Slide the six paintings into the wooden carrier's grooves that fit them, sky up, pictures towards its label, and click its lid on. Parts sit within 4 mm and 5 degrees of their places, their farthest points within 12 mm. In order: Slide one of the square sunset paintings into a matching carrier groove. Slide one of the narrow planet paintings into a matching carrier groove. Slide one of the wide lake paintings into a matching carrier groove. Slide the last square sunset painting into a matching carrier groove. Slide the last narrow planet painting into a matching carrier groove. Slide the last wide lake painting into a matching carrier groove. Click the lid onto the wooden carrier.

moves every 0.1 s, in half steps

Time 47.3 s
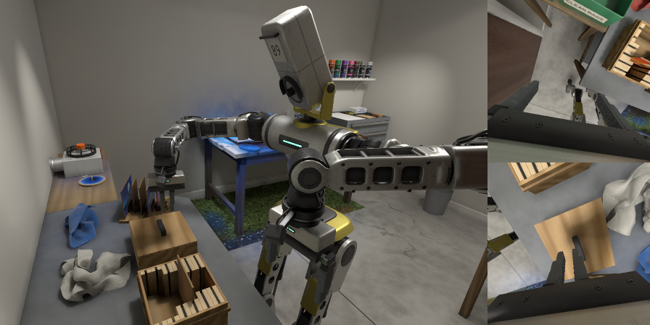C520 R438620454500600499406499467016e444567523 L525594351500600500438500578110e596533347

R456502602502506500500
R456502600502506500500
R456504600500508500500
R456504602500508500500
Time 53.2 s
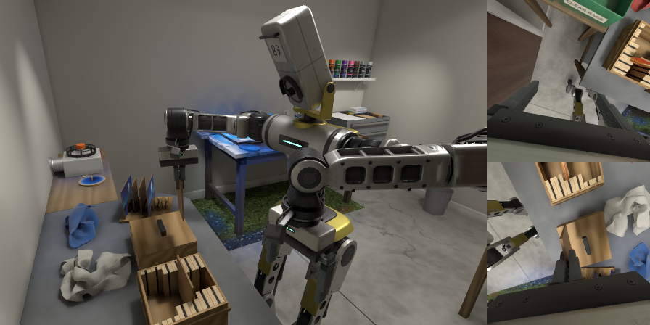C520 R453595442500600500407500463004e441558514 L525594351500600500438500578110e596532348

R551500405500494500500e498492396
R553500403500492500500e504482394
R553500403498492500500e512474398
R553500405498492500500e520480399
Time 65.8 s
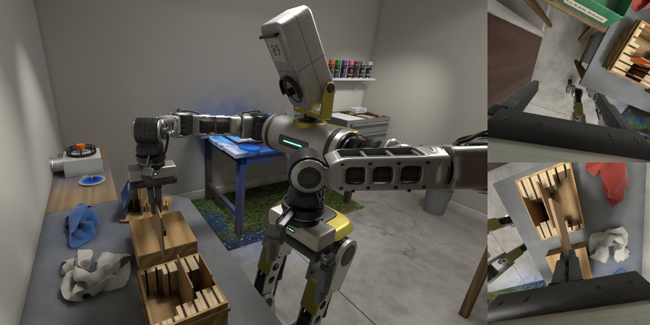C520 R445595405501600501410501457004e445552479 L525594351500600500438500578110e596533347

R540502398498492502500
R535518406498492500500
R530538420498494500500
R521558443
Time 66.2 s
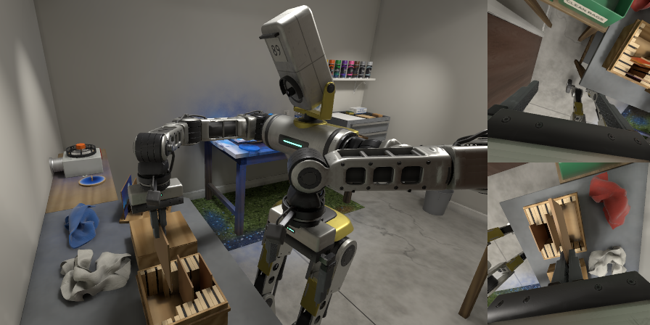C520 R452601387500600500412500452004e455553460 L525594351500600500438500578110e596533347

R510566466
R503558486
R500540496
R500520500
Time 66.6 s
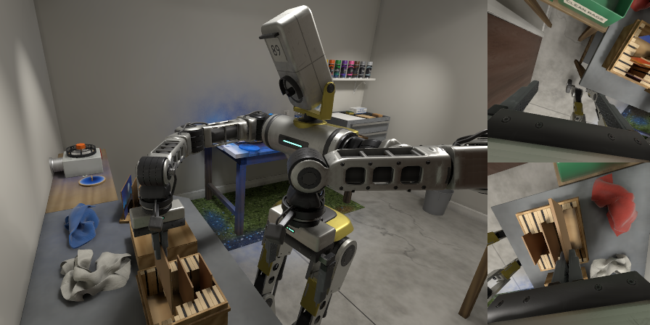C520 R453611384500600500412500453004e458559456 L525594351500600500438500578110e596533347

hold
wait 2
R500502502
R500504502
R500508502
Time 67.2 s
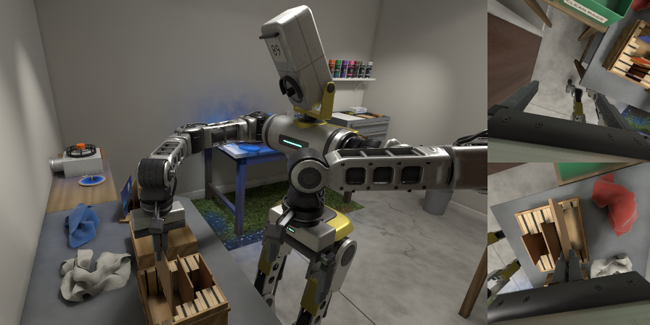C520 R453612384500600500412500453004e458559456 L525594351500600500438500578110e596533347

R498510502
R498510502
R498508500
R500508500
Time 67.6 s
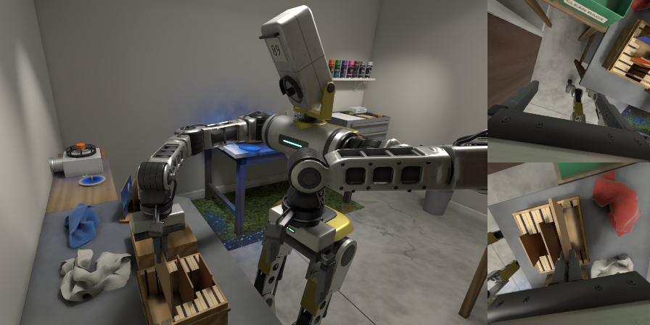C520 R452614384500600500412500453004e458560456 L525594351500600500438500578110e596533347

R500510500
R500510500
R500508500
R500506500
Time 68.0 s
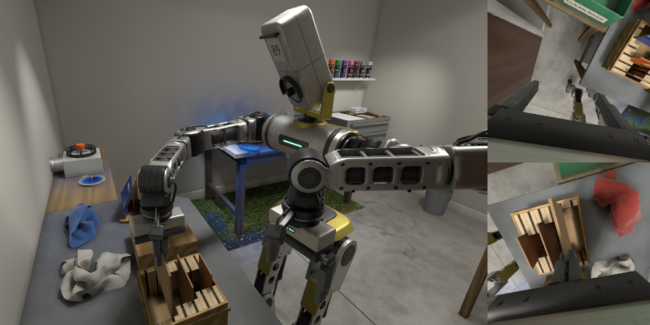C520 R452616384500600500412500453004e458561456 L525594351500600500438500578110e596533347

hold
hold
hold
R500512500
R500528500
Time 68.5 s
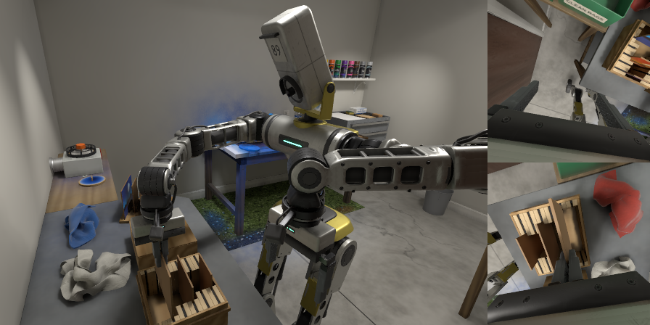C520 R452618384500600500412500453004e458562456 L525594351500600500438500578110e596533347

R500550500
R500562500
R502566500
R500558500
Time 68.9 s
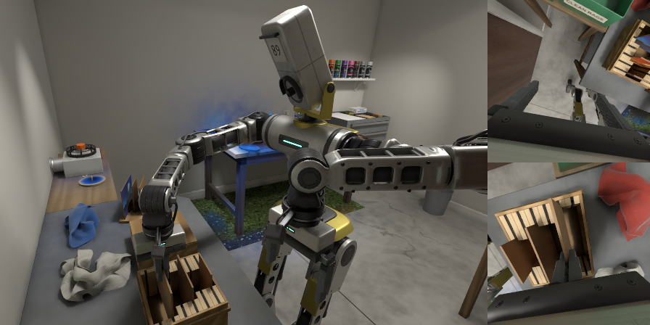C520 R452630384500600500412500453004e459568456 L525594351500600500438500578110e596533347

R500542500
R500524500
R500510500
hold
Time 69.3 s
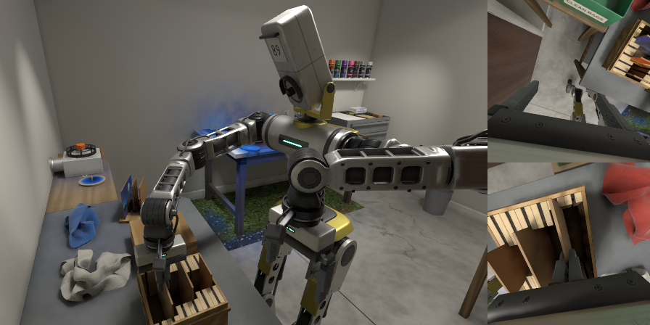C520 R452636384500600500412500452004e460571455 L525594351500600500438500578110e596533347

hold
R500502500502500500511
hold
hold
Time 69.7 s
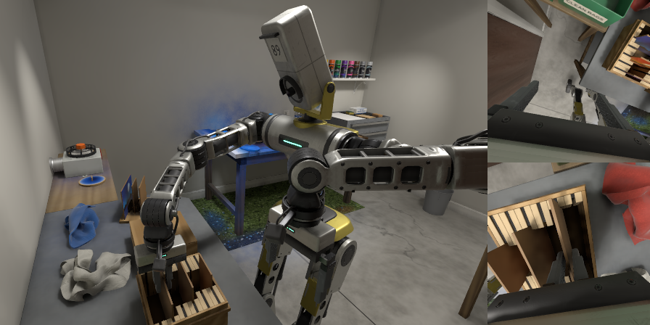C520 R452636384500600500412500452015e461571455 L525594351500600500438500578110e596533347

hold
R500492500
R500480500
R498460502
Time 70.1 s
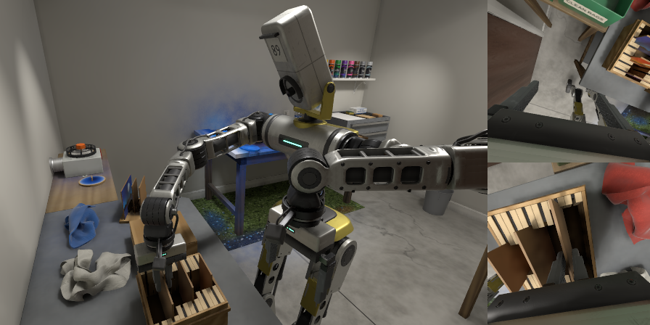C520 R452634384500600500412500452015e460570455 L525594351500600500438500578110e596533347

R498436506
R489426525
R477434553500504500500
R464458578500506500500
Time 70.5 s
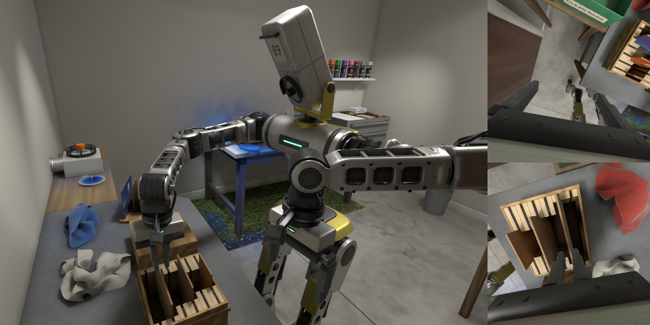C520 R451622388499600500412500453015e454563462 L525594351500600500438500578110e596533347

R459482590500506498500
R457498596500506498500
R457502598500508500500
R457504598500508500500
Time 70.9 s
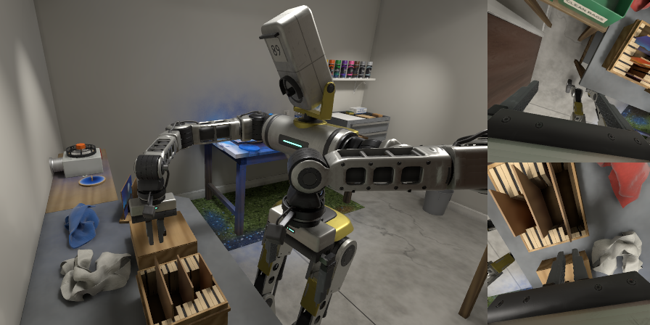C520 R441618410500600499409499458015e444563482 L525594351500600500438500578110e596533347

R457504598502506500500
R459504598502506498500
R459504596502506498500
R457504596500508500500
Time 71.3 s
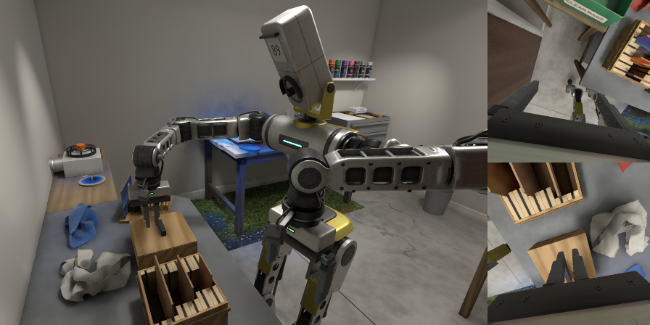C520 R432619431500600500407500462015e441563502 L525594351500600500438500578110e596533347

R457502598500508500500
R457502598500506500500
R457504596502506500500
R457504596502506500500
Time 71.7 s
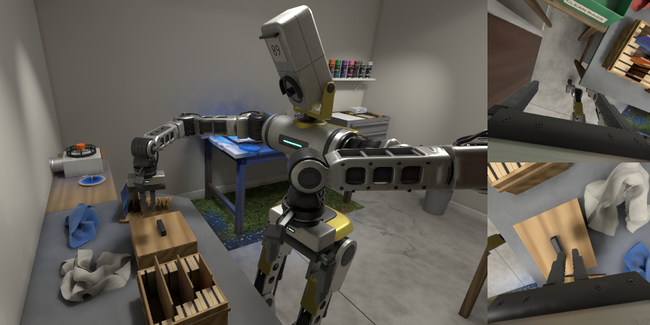C520 R423620451500600500406500467015e443563521 L525594351500600500438500578110e596533347

R457502598500506500500
R457502598500508500500
R457504596500508500500
R457504596500506500500
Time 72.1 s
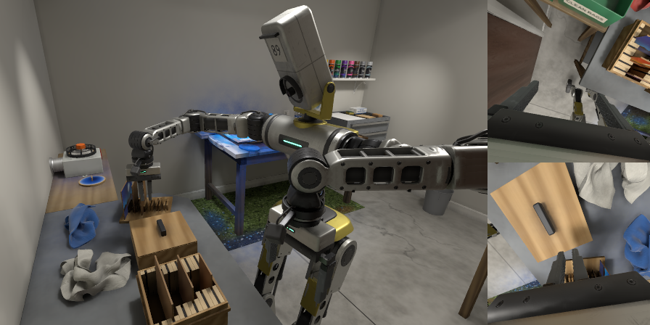C520 R414620472500600500404500472015e448562536 L525594351500600500438500578110e596533347

R457504598502506500500
R457502598502506500500
R457502596500508500500
R457502596500508500500
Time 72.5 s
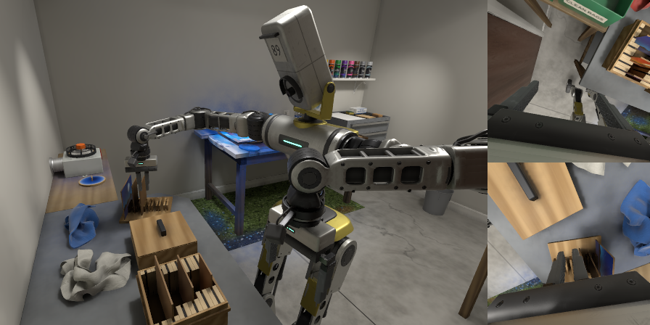C520 R405621493500600500403500477015e454561546 L525594351500600500438500578110e596533347

R457504598500506500500
R459504594500506500500
R461502586500506500500
R468502568502506500500
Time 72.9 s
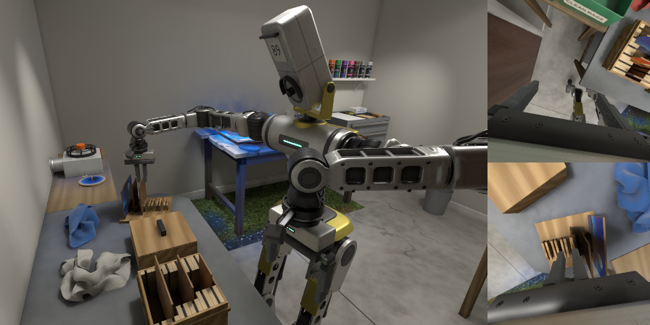C520 R396622513500600499402500481015e457560551 L525594351500600500438500578110e596533347

R480502545
R489500523
R495500510500500502500
hold
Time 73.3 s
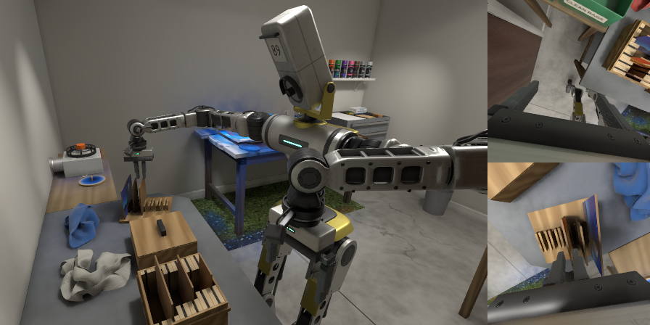C520 R393622519500600500402500483015e458560551 L525594351500600500438500578110e596533347

hold
hold
R500508500
R500520502
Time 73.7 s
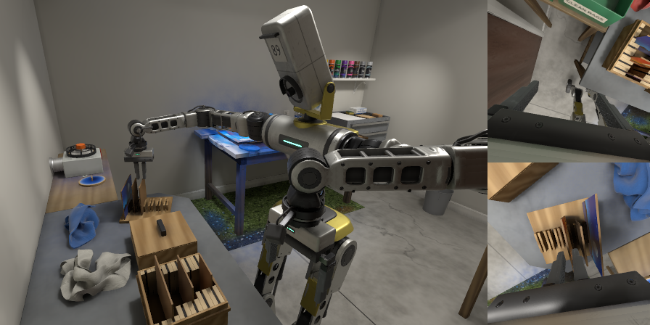C520 R393623519500600500402500483015e458560551 L525594351500600500438500578110e596533347

R500534502
R498544500
R500544500
R500540500
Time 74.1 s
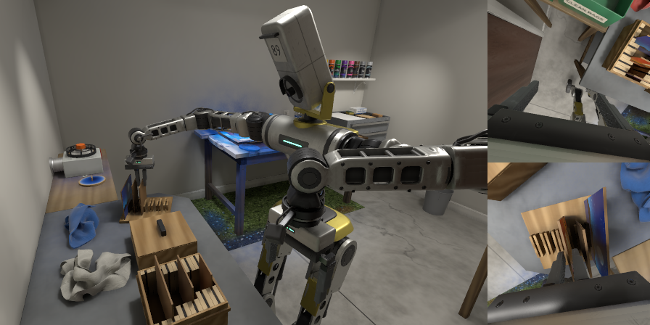C520 R393632520500600500402500483015e457562550 L525594351500600500438500578110e596533347

R500528500500502500500
R500516500e494498496
Re496492498
hold
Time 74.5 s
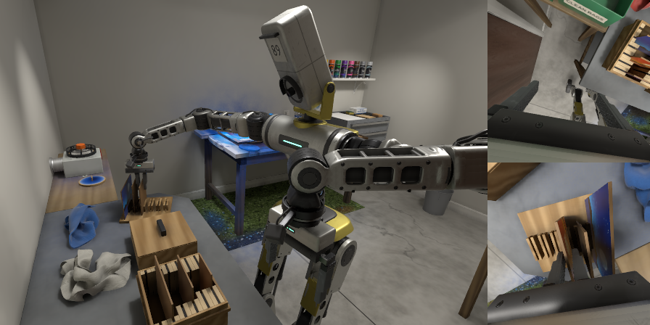C520 R393635520500600500401500484015e456562549 L525594351500600500438500578110e596533347

hold
R500500500500500500485
hold
hold
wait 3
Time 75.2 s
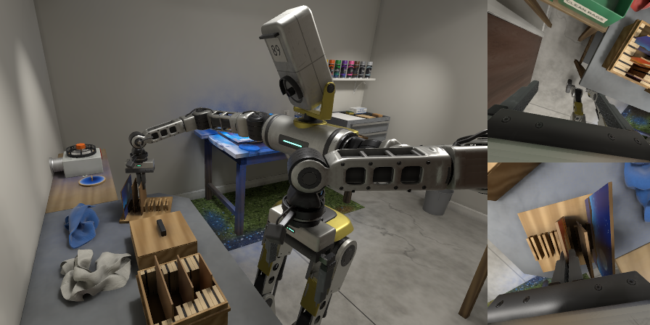C520 R393635520500600500401500484004e456562549 L525594351500600500438500578110e596533347

R500488500
R500472500
R500444500
R500422500
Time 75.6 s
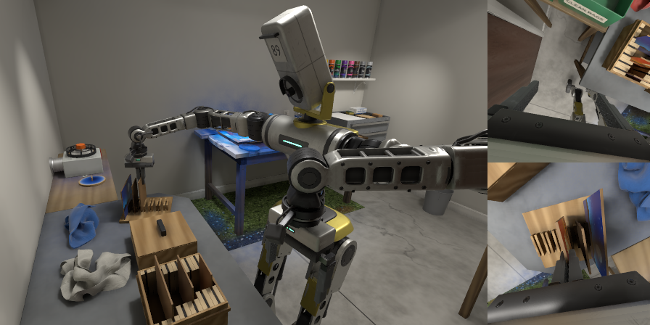C520 R393627520500600500401500484004e457560550 L525594351500600500438500578110e596533347

R500404500
R500396498
R505396490
R511402479
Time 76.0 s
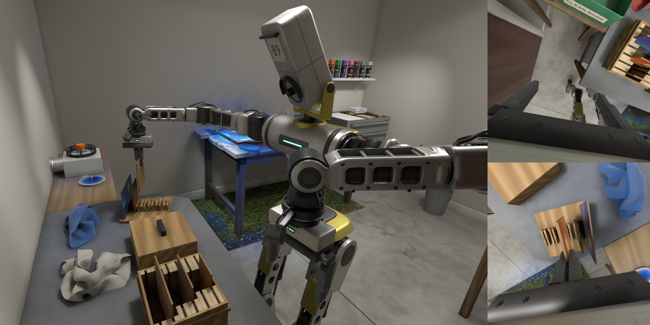C520 R394605518500600500401500484004e458557551 L525594351500600500438500578110e596533347

R518426465500512500500
R525452451500528500500
R532474436500546498500
R538488422500558498500
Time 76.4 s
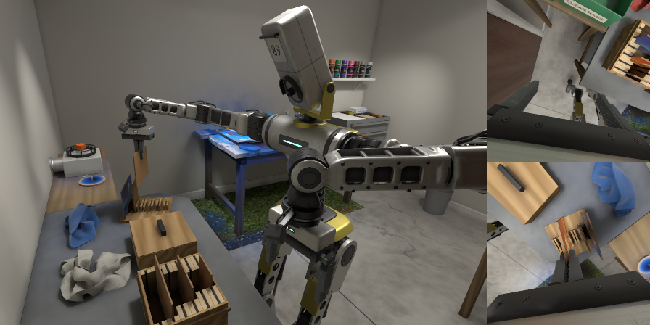C520 R399595507500600500400500508004e456556549 L525594351500600500438500578110e596533347

R545496412500562500500
R547500406500560500500
R547500404500560500500
R549500403498560498500e478494461
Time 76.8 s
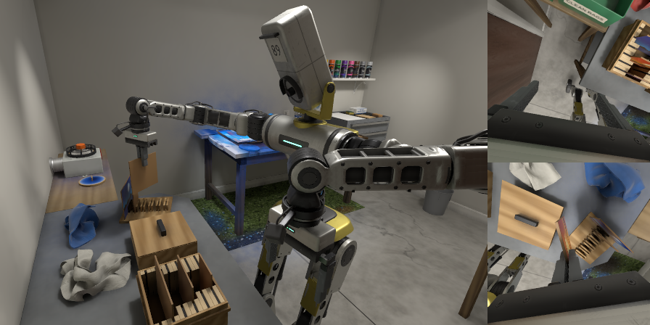C520 R408595489500600501411499545004e452556544 L525594351500600500438500578110e596533347

R549500403498560500500
R547500404500560500500
R547500404500560500500
R547500404500560500500
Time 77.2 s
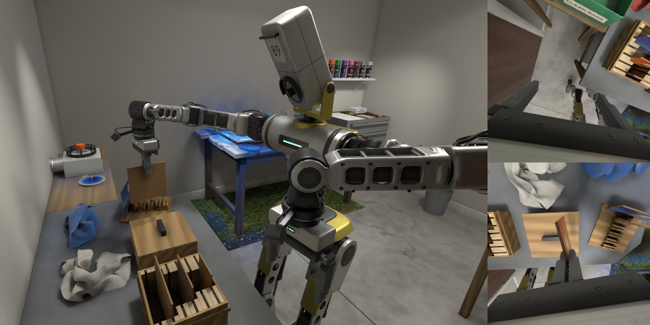C520 R419595466500600500442499582004e447555533 L525594351500600500438500578110e596533347

R549500405498560500500
R549500405498560500500
R547500404500560500500e482488421
R547500404500560498500
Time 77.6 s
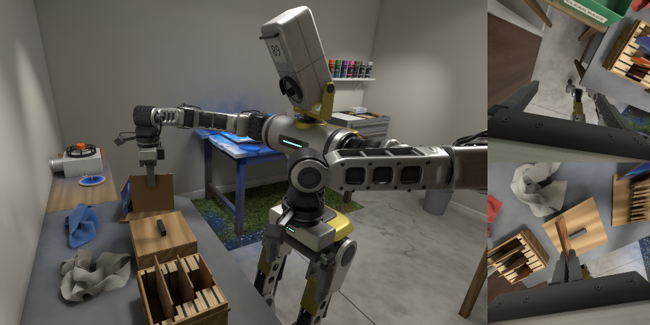C520 R430595446500600501482499598004e442554518 L525594351500600500438500578110e596533347

R547498404498560500500
R547500404500560500500
R547500404500560500500
R549500405500560500500
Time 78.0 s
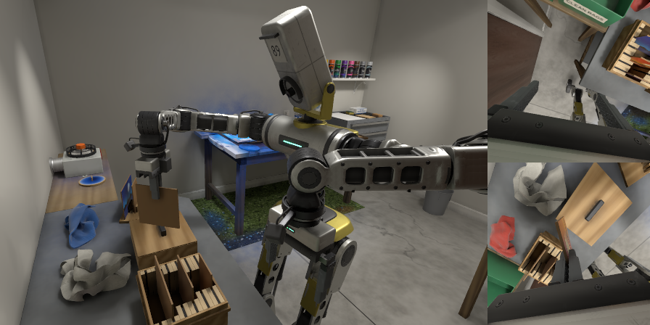C520 R440595425500600500525499597004e441553499 L525594351500600500438500578110e596533347

R549500405498560500500
R547500404498560500500
R547500404500560500500
R547500408500560500500
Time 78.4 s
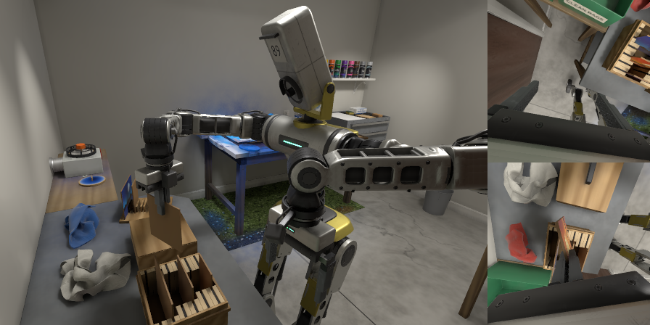C520 R450595405501600501564499577004e445552478 L525594351500600500438500578110e596533347

R538502426500562502500
R527508443498560502500
R525522451498542500500
R525538451500522498500
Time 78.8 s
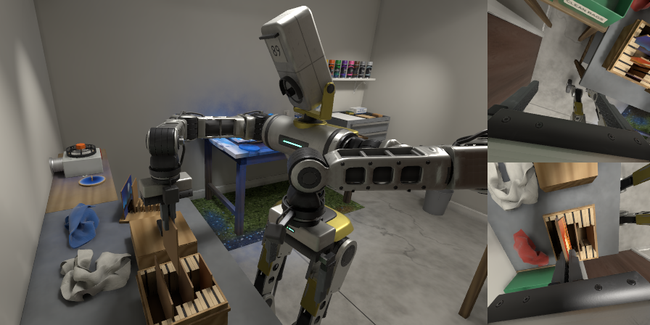C520 R456599392500600500587500549004e452552465 L525594351500600500438500578110e596533347

R520556459500508500500
R513564475
R505554488
R500536496
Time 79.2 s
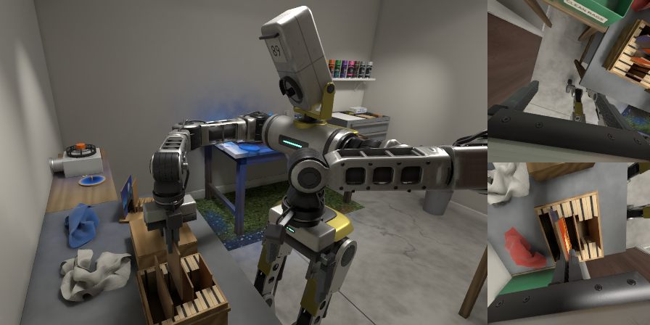C520 R458610387500600500588500547004e455557459 L525594351500600500438500578110e596533347

R500518500
hold
hold
hold
R500502500
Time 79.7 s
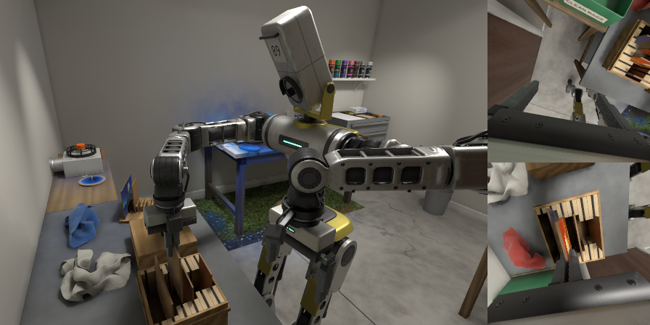C520 R459612387500600500588500548004e455559460 L525594351500600500438500578110e596533347

R500504500
R500508502
R500510502
R498510502
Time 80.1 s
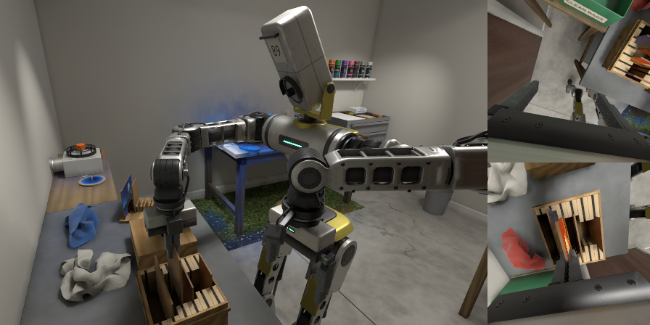C520 R459614388500600500588500548004e455559460 L525594351500600500438500578110e596533347

R498510500
R500510500
R500510500
R500508500
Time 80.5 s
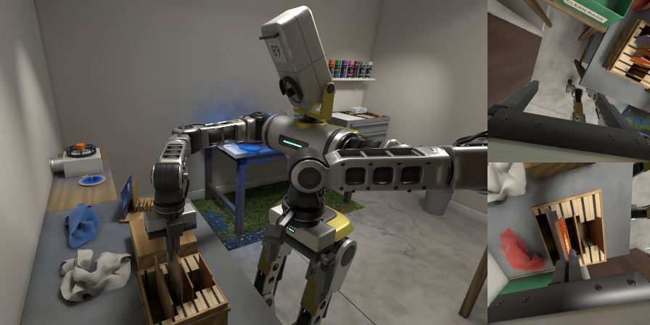C520 R458616388500600500588500548004e455560460 L525594351500600500438500578110e596533347

R500508500
R500506500
hold
hold
